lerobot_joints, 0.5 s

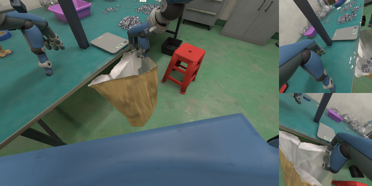R joints 146 7 16 117 -8 6 -17, 652 -107 763, 4 2 -100, 87 50 5, 0, tips 30 61 175, 34 82 179, 11 72 101, -19 69 90. L joints 168 3 -2 129 -9 -1 5, 583 289 855, 0 0 -100, -100 0 0, 154, tips 26 17 196, 37 -167 198, 7 -168 200, -22 -169 194. Torso joints 15. Camera 90 -13 1169, 58 -11 -81, -18 -98 0
{"right_j1.pos": 146.2, "right_j2.pos": 7.0, "right_j3.pos": 16.3, "right_j4.pos": 116.9, "right_j5.pos": -8.0, "right_j6.pos": 6.0, "right_j7.pos": -16.6, "right_grip.pos": 0, "right_thumb_x.pos": 29.9, "right_thumb_y.pos": 61.5, "right_thumb_z.pos": 175.1, "right_index_x.pos": 34.1, "right_index_y.pos": 82.2, "right_index_z.pos": 178.6, "right_middle_x.pos": 11.0, "right_middle_y.pos": 71.7, "right_middle_z.pos": 101.1, "right_ring_x.pos": -18.9, "right_ring_y.pos": 68.6, "right_ring_z.pos": 90.0, "left_j1.pos": 167.8, "left_j2.pos": 2.9, "left_j3.pos": -2.3, "left_j4.pos": 129.1, "left_j5.pos": -8.7, "left_j6.pos": -1.4, "left_j7.pos": 5.1, "left_grip.pos": 100, "left_thumb_x.pos": 26.4, "left_thumb_y.pos": 17.3, "left_thumb_z.pos": 196.4, "left_index_x.pos": 37.1, "left_index_y.pos": -167.1, "left_index_z.pos": 198.5, "left_middle_x.pos": 7.0, "left_middle_y.pos": -167.7, "left_middle_z.pos": 199.6, "left_ring_x.pos": -22.1, "left_ring_y.pos": -168.6, "left_ring_z.pos": 193.7, "t1.pos": 14.5}

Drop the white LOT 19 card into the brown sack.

{"right_j1.pos": 143.8, "right_j2.pos": 6.7, "right_j3.pos": 16.0, "right_j4.pos": 117.2, "right_j5.pos": -8.4, "right_j6.pos": 8.9, "right_j7.pos": -16.9, "right_grip.pos": 0, "right_thumb_x.pos": 30.7, "right_thumb_y.pos": 65.6, "right_thumb_z.pos": 173.5, "right_index_x.pos": 34.9, "right_index_y.pos": 77.8, "right_index_z.pos": 175.8, "right_middle_x.pos": 11.0, "right_middle_y.pos": 71.8, "right_middle_z.pos": 101.0, "right_ring_x.pos": -18.8, "right_ring_y.pos": 67.8, "right_ring_z.pos": 90.3, "left_j1.pos": 167.8, "left_j2.pos": 2.9, "left_j3.pos": -2.2, "left_j4.pos": 129.0, "left_j5.pos": -8.7, "left_j6.pos": -1.5, "left_j7.pos": 5.1, "left_grip.pos": 100, "left_thumb_x.pos": 26.4, "left_thumb_y.pos": 17.3, "left_thumb_z.pos": 196.4, "left_index_x.pos": 37.1, "left_index_y.pos": -167.0, "left_index_z.pos": 198.5, "left_middle_x.pos": 7.0, "left_middle_y.pos": -167.7, "left_middle_z.pos": 199.6, "left_ring_x.pos": -22.1, "left_ring_y.pos": -168.6, "left_ring_z.pos": 193.7, "t1.pos": 14.6}
